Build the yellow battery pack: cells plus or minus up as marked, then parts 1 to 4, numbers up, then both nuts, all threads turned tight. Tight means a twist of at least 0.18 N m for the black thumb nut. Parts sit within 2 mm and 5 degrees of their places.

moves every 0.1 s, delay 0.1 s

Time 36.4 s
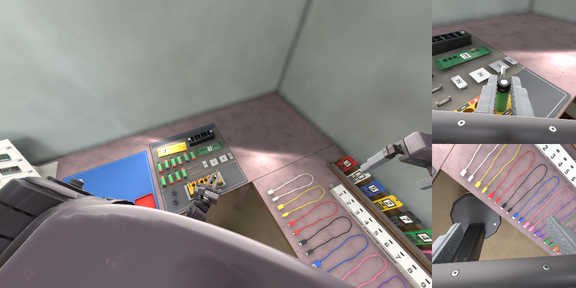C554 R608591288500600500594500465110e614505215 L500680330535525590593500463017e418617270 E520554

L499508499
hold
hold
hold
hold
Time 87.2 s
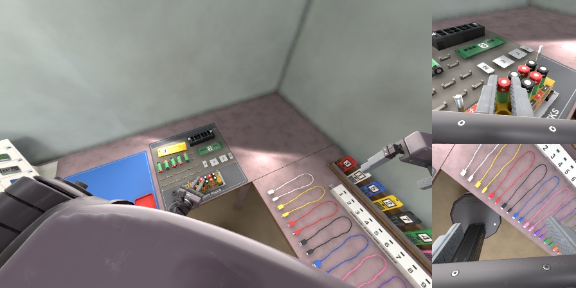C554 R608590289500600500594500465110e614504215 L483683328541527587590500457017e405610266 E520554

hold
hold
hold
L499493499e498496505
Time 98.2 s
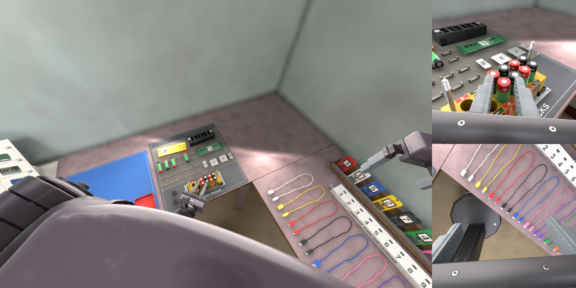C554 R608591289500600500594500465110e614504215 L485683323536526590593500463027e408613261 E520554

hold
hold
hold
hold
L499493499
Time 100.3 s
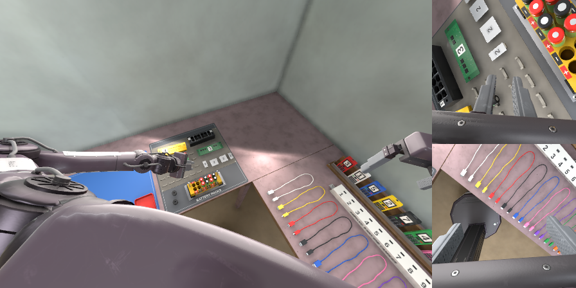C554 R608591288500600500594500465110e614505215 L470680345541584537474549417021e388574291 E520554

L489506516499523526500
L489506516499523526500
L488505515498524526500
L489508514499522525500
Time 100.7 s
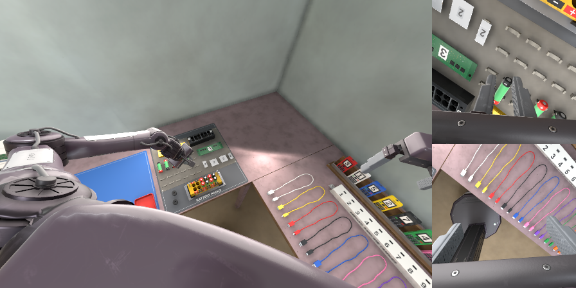C554 R608591288500600500594500465110e614505215 L465682353515595526430529435021e397579301 E520554

L491514513499519522500
L493517509499514516500
L496516503500507508500
L498512499
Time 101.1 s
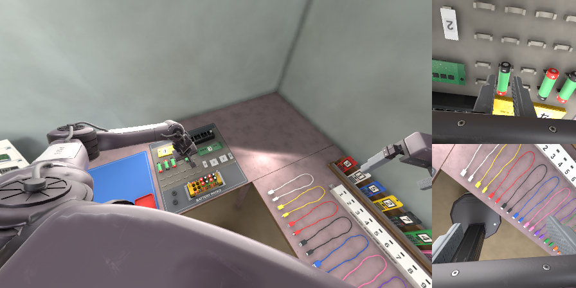C554 R607591288500600500594500465110e614505214 L460689359490597523409500459021e410585309 E520554

L499505498
hold
hold
hold
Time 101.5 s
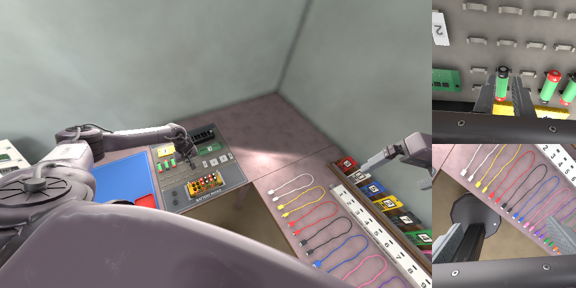C554 R608591288500600500594500465110e614505214 L460691359489597524408500460021e411585309 E520554

L501507500500500500507
L501514500
L500516499
L500513499
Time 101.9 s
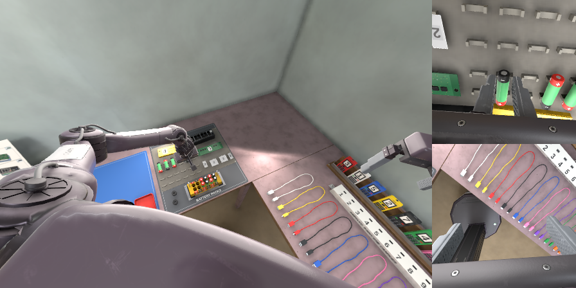C554 R608591288500600500594500465110e614505214 L461694360489597524408500460021e412587309 E520554

hold
L500501499
hold
hold
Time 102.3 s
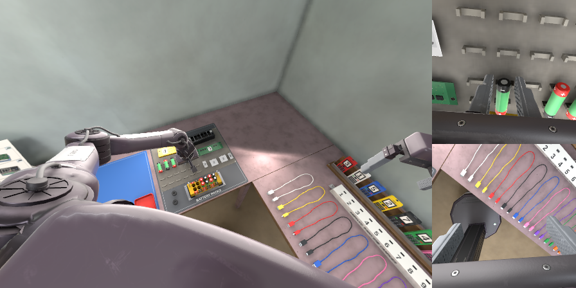C554 R608591288500600500594500465110e614505214 L461698360489597524408500460028e414588309 E520554

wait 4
L500499500
hold
hold
L500499499
hold
L500499499500500500493
hold
hold
hold
L499499499500500500493
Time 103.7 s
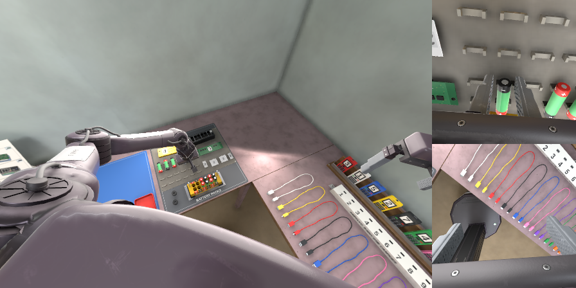C554 R608591288500600500594500465110e614505214 L461698360489597524408500460021e414589309 E520554

hold
L500499499500500499493
hold
L500497499
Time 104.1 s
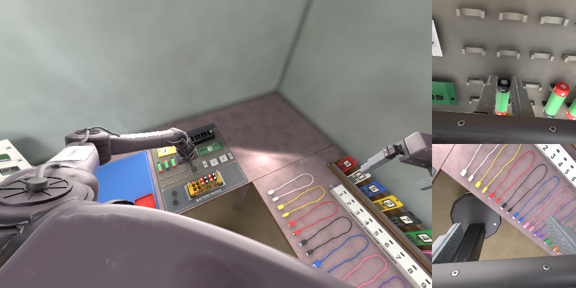C554 R608591288500600500594500465110e614505214 L461698360490597523408500460017e414588309 E520554

L500487499
L500476498500499499500
L503468492497493491500
L506466486493487483500
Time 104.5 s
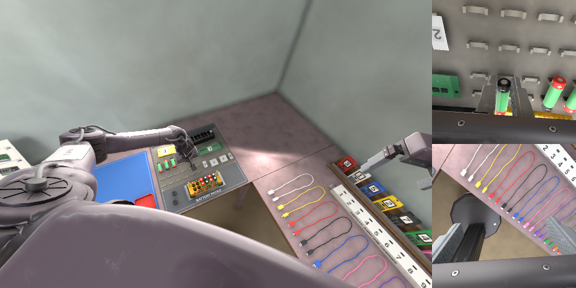C554 R607591288500600500594500465110e614505214 L461691359492597523409502458017e408584308 E520554

L507475481491483477500
L508485479490480473500
L509489478489479472500
L510490478489479472500
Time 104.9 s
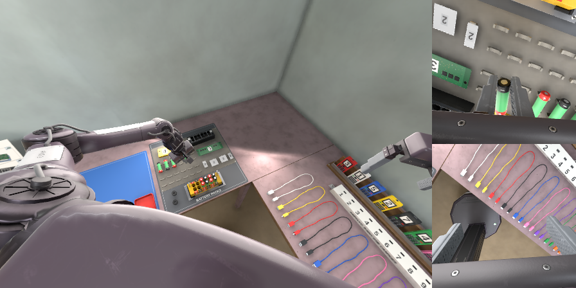C554 R608591288500600500594500465110e614505214 L465681351523597511429524434017e396579300 E520554

L510490478489479472500
L509490478490480472500e481487481
L509489478490480472500
L510490478490479472500
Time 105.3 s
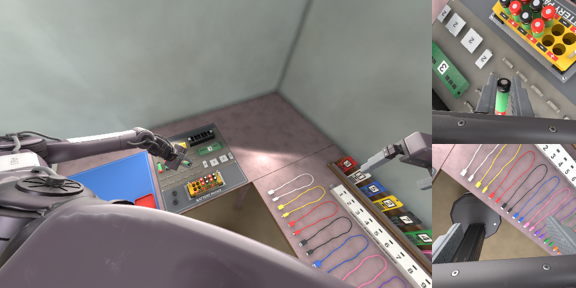C554 R608591288500600500594500465110e614505214 L469677343554584508461533414017e389574293 E520554

L510490478490479473500
L510490478490479473500
L510490478490479472500
L510490478490480473500
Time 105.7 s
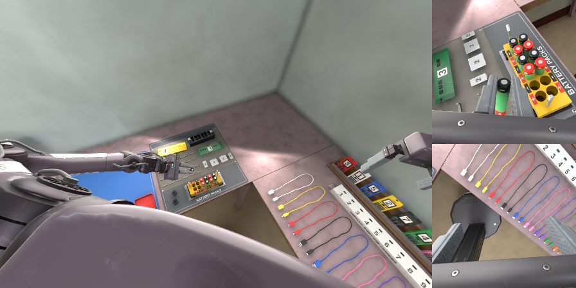C554 R608591288500600500594500465110e614505215 L473673334579558518504525403017e384573286 E520554

L509494481491481475500
L508499485493484479500
L507507491496490487500
L505512497498496495500
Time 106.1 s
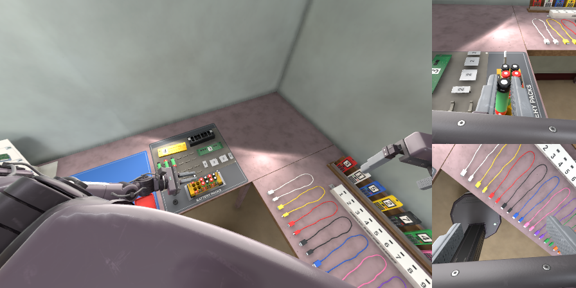C554 R608591288500600500594500465110e614505215 L477671326589530535536503407017e385582278 E520554

L503508499
L501502500500500500500
hold
hold
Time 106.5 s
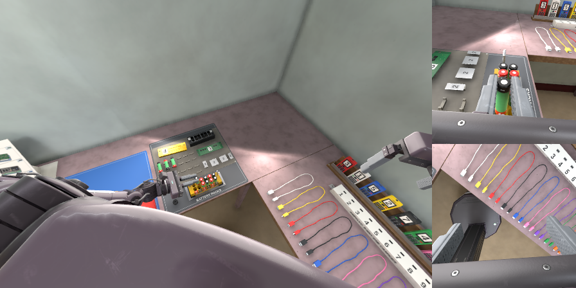C554 R608591289500600500594500465110e614505215 L478674325589526538540500408017e387587275 E520554

L499502499
L499507499
L500512499
L500516498
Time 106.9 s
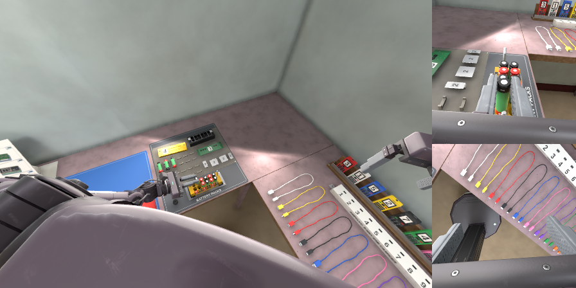C554 R608591288500600500594500465110e614505215 L478676325589526538539500408017e388589275 E520554

L500515499
L500513499
L500507498
hold
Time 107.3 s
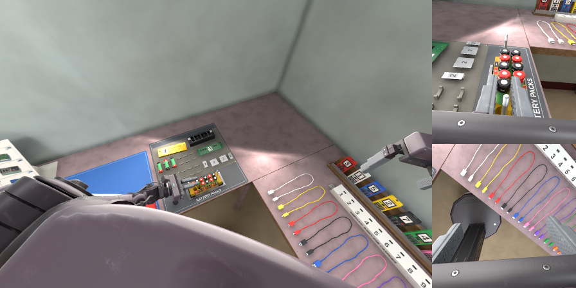C554 R608591288500600500594500465110e614505215 L478683325589526538539500408017e391594274 E520554

hold
L500500499500500500510
L500500499500500500504
hold
hold
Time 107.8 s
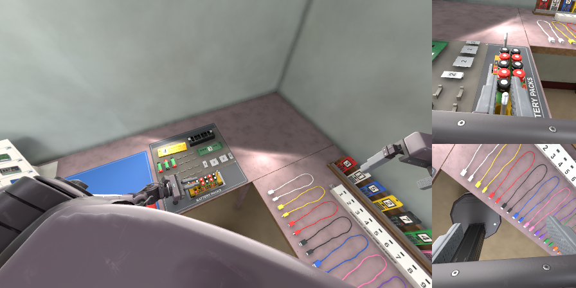C554 R608591288500600500594500465110e614505215 L478683325589526538540500408017e391594274 E520554

L499497499
L498488499
L496478499501501501500
L489476502503505507500
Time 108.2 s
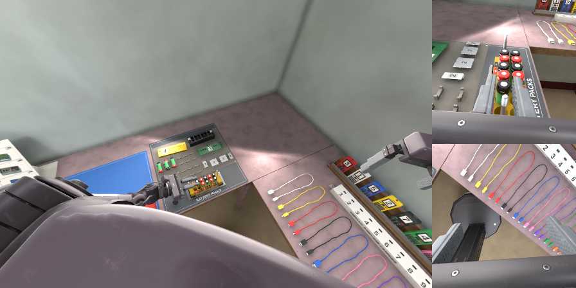C554 R608591288500600500594500465110e614505215 L478680325589526538539500408021e388590275 E520554

L483478506506511515500
L479488510508516521500
L476499511510519524500
L475502512510520526500
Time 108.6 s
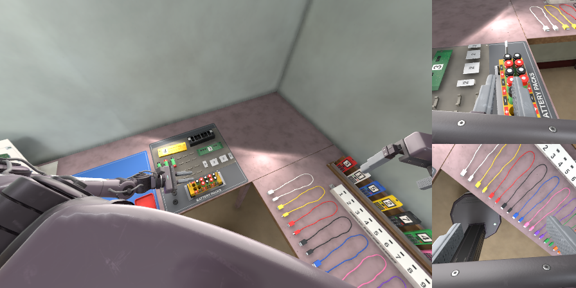C554 R608591289500600500594500465110e614505215 L470673328585545526520517403021e383573283 E520554

L475502512510520526500
L476502511510520526500
L476503511509520527500
L475503511509520527500
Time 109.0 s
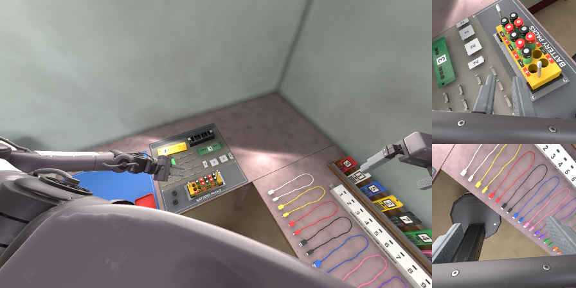C554 R608591288500600500594500465110e614505215 L459674334567574511480533408021e382565286 E520554

L475503512510520526500
L476503512510520526500
L476503511509520526500
L476503511510520527500
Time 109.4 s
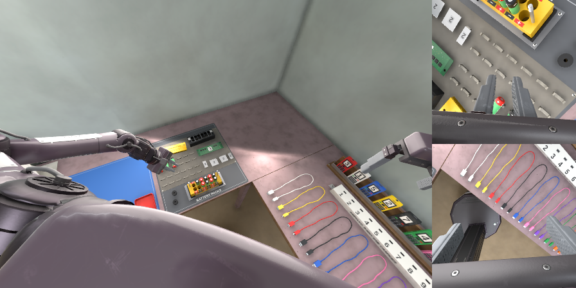C554 R608591288500600500594500465110e614505215 L449676339540591508445531422021e383565288 E520554

L476503512510519527500
L476505511510519526500
L478509511510518524500
L485521507507513518500
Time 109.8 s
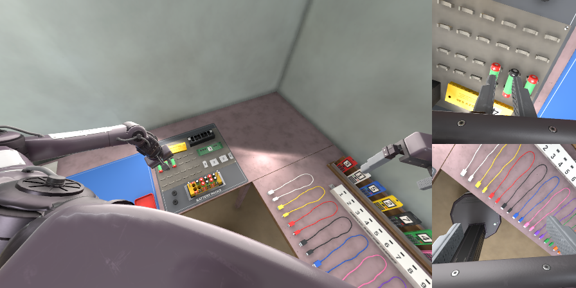C554 R608591288500600500594500465110e614505215 L437678346501598518413510451021e387571293 E520554

L491531503503507510500e513519509
L496528500
L499518500501500501500
L500509498
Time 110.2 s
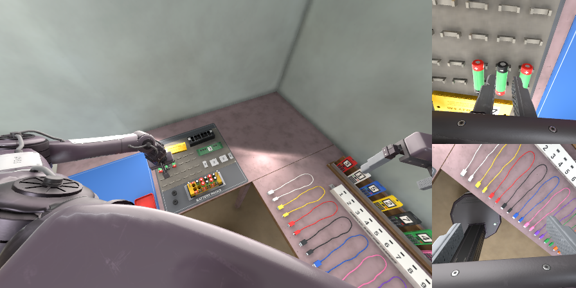C554 R608591288500600500594500465110e614505215 L434688348490597523408500460021e391576295 E520554

hold
hold
hold
L500507500500500500507
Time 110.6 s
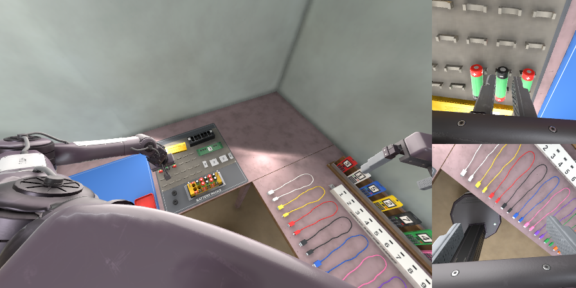C554 R608591288500600500594500465110e614505215 L434691347489597523408500460021e391577295 E520554

L500514501
L501515500
L501512500
L500507499
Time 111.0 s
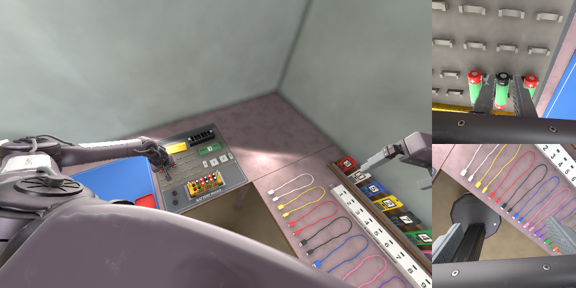C554 R608591288500600500594500465110e614505215 L434696348489597523408500460028e393580295 E520554

hold
hold
L500499499
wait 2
L500499499501501500493
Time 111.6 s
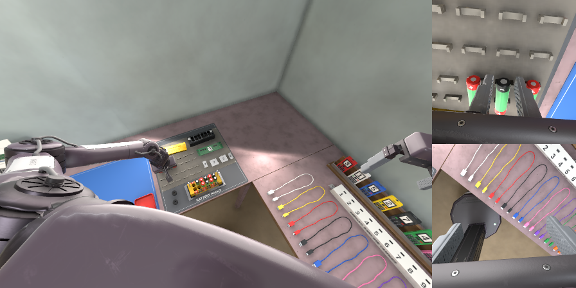C554 R608591288500600500594500465110e614505215 L434698348489597523408500460028e394581296 E520554

hold
L500499499500500500500
L500499499
hold
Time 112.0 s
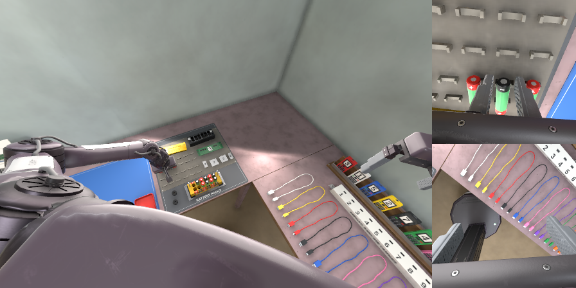C554 R608591288500600500594500465110e614505215 L434698348490597524408500460028e394581295 E520554

hold
L500500499500500500493
hold
L500500499500500500493
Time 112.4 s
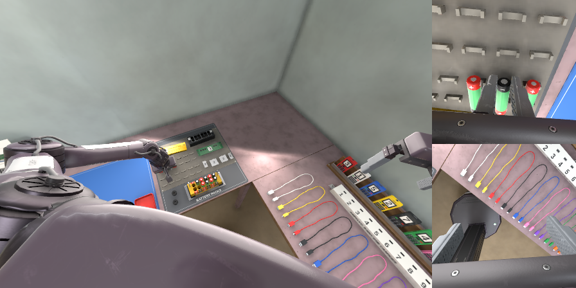C554 R608591288500600500594500465110e614505215 L434698348490597524408500460017e394581296 E520554

hold
L500493499
L500482499
L503471498500496495500
L510464493501489488500
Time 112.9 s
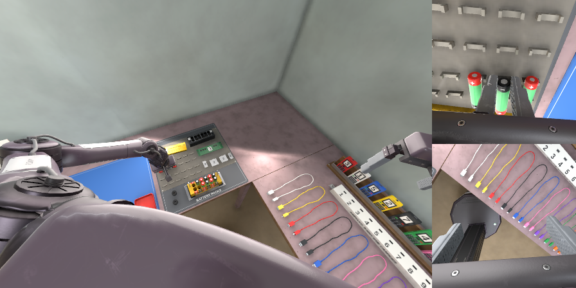C554 R608591288500600500594500465110e614505214 L434693348490597524409501460017e391577294 E520554

L515466488501483481500
L519476486500479477500
L521483486500477475500
L521485487501477474500
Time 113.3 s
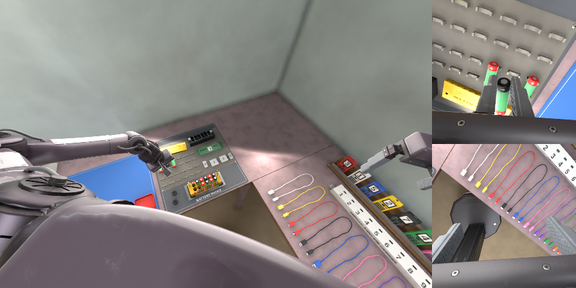C554 R608591288500600500594500465110e614505215 L440681344509597524423522440017e385568290 E520554

L521485487501477474500
L521484486501477474500
L521484485501476475500
L521485485501476475500
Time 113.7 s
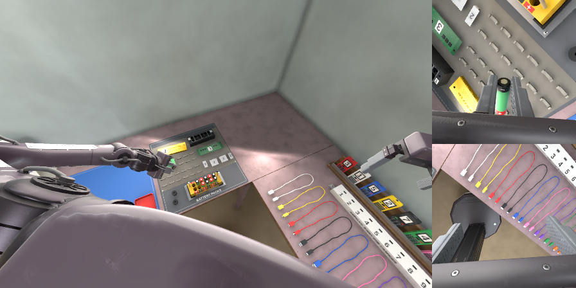C554 R608591288500600500594500465110e614505215 L451673337538586535469547417017e380558284 E520554

L521485486502477474500
L521485486502477474500
L522484486501477474500
L521484487501477474500
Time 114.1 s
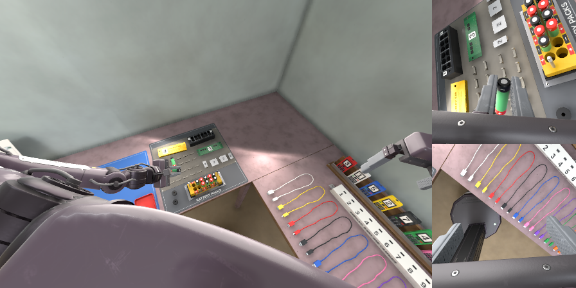C554 R608591288500600500594500465110e614505215 L459668332552570550513551415017e380559283 E520554

L521484487501476475500
L521484486501476475500
L521484486502476475500
L521485486502476475500e516550484
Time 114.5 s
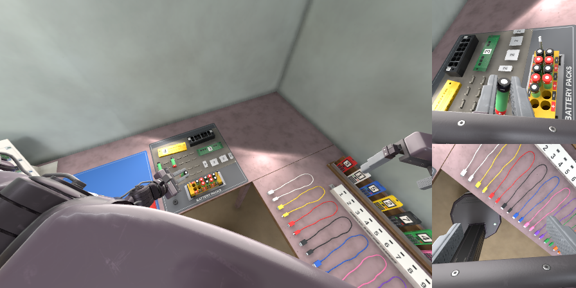C554 R608591288500600500594500465110e614505215 L469660325553546572565533431017e383577278 E520554

L520488487501477475500
L520493488501478476500e526552470
L515505491501483482500e525545463
L508520496501491491500e519530469
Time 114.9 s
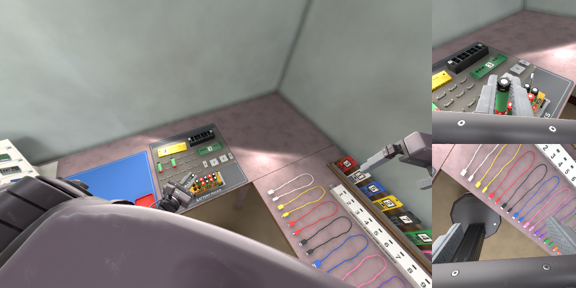C554 R608591288500600500594500465110e614505215 L477657320541529587589507456017e390594270 E520554

L502529500
L500531502
L500528502500500500500
L500521501
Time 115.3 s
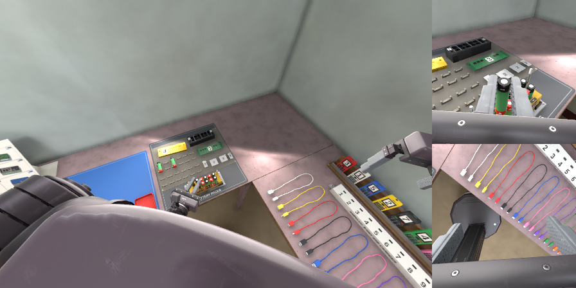C554 R608591289500600500594500465110e614504216 L480669320536525590593500463017e399606260 E520554

L500512500
L500505499
hold
L499499499
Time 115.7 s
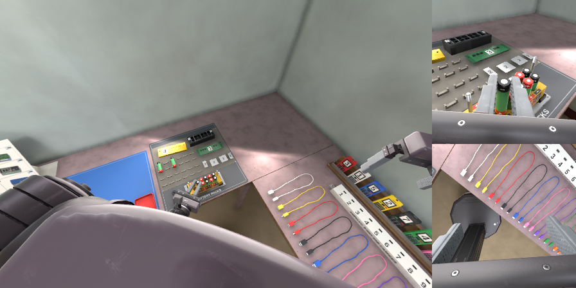C554 R608591289500600500594500465110e614504215 L480674321535525590593500463017e401608260 E520554

hold
L499501499
L499505500
L499509500500500499500
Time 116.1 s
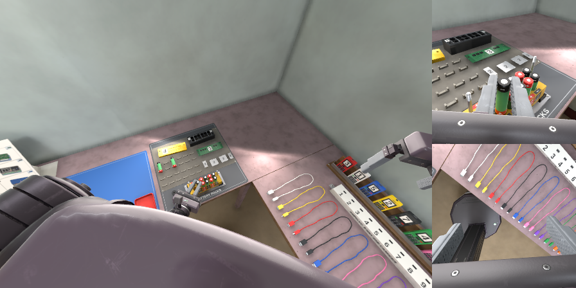C554 R608591289500600500594500465110e614504215 L480674321535526590593500463017e401608260 E520554

L499513500
L499516499
L499515499
L499510500
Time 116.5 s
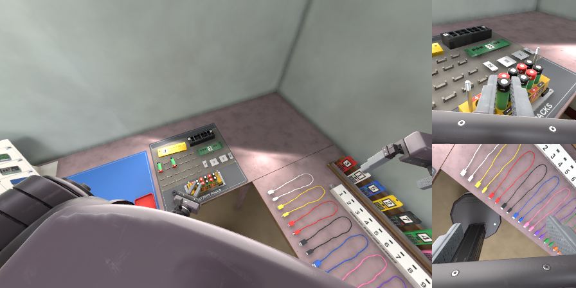C554 R608591289500600500594500465110e614504215 L480681321536525590593499463017e404611258 E520554

L499504500
L499501499
hold
hold
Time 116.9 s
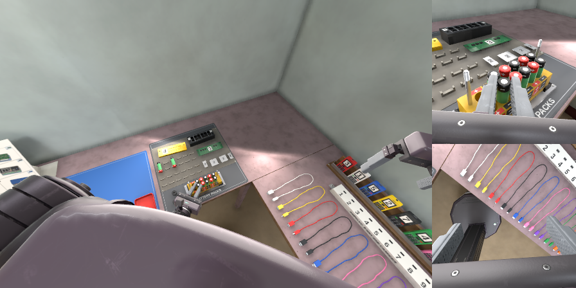C554 R608591289500600500594500465110e614504215 L479683321536525590593499463017e405611258 E520554

L500499499500500500510
L500499500500500500504
hold
hold
L499494498
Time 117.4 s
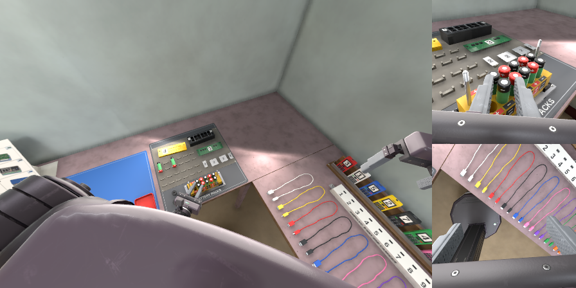C554 R608591289500600500594500465110e614504215 L480683321536525590593499463027e405611258 E520554

L498483497
L496472498500502503500
L493465501500507508500
L488472505500513514500
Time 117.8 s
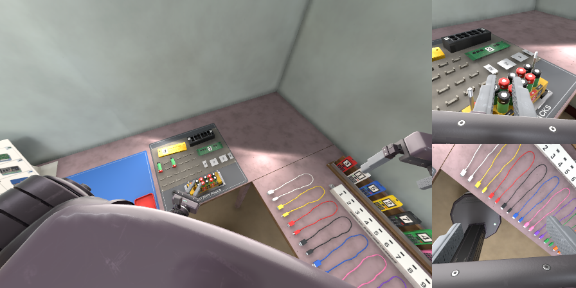C554 R608591289500600500594500465110e614504216 L478672321538528588591505459021e396604262 E520554

L485489510500519520500
L483501514499523524500
L482504515499524525500
L483504515500524525500
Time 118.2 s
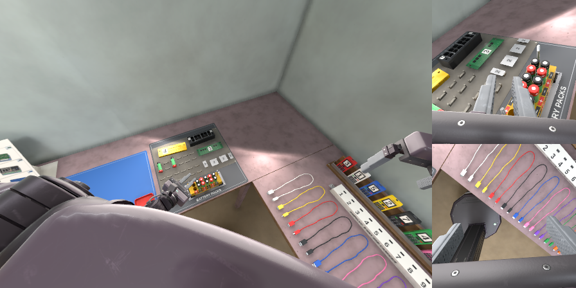C554 R608591289500600500594500465110e614504215 L472670326551542575571529436021e387590272 E520554

L484504514500523525500
L483504514499523525500
L483504513499523525500
L483504514499524526500
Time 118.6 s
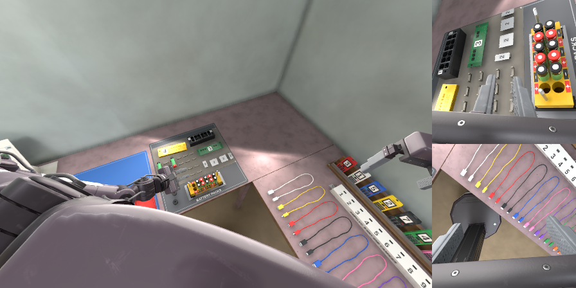C554 R608591288500600500594500465110e614504215 L464672333553565554523550416021e381568282 E520554

L483504514499524526500
L482504513499523525500
L482504513499523526500
L483504513498523526500
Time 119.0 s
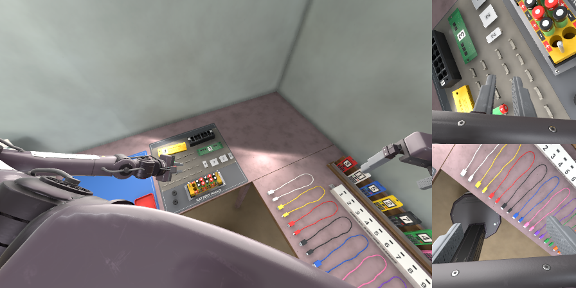C554 R608591288500600500594500465110e614504215 L457674339542582538478550416021e381563285 E520554

L483504513498523526500
L483504513499523526500
L483505513499523526500
L483506513499523525500e519520520
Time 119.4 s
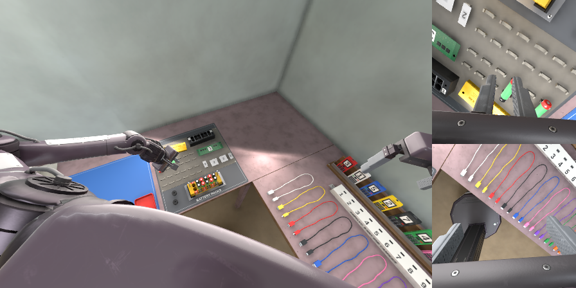C554 R608590288500600500594500465110e614505215 L449676347514596525429528435021e386570291 E520554

L483508512499523525500
L486515510499519521500
L492528505499512514500
L496531502500506507500
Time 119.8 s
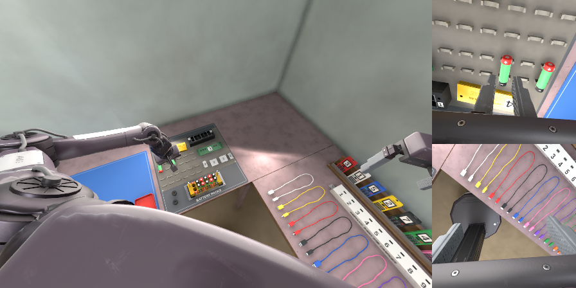C554 R608591288500600500594500465110e614505215 L443682351493597523410504457021e392576296 E520554

L498523499
L499513498
hold
hold
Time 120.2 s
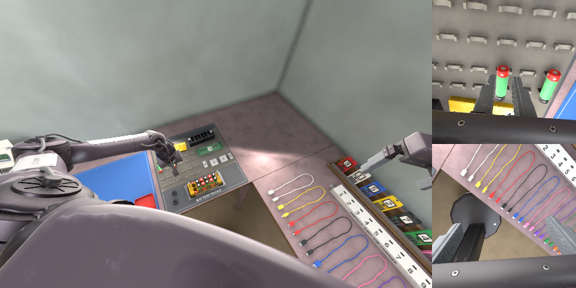C554 R608591288500600500594500465110e614505214 L443691352490597524408500460021e396582298 E520554

hold
L501507500500500500507
L501515500
L501516499
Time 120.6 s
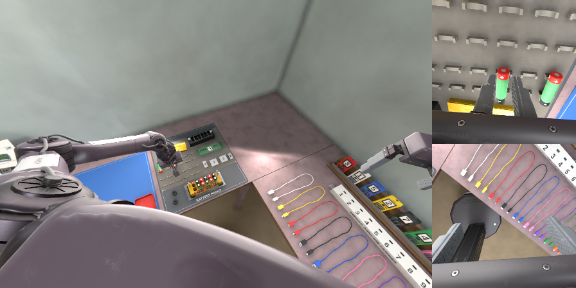C554 R608591288500600500594500465110e614505215 L443694352490597523408500460021e398584298 E520554

L500512499
L501507499
hold
hold
